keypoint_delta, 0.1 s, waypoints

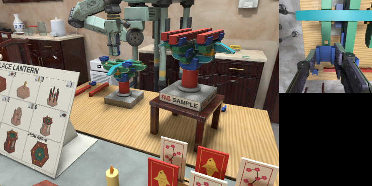R -124 181 975, 0 100 1, -43 0 -90, 33. Base. Camera 421, -1 39 92, 100 2 0

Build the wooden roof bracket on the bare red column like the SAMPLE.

R512502494497501491504501508 B500500500
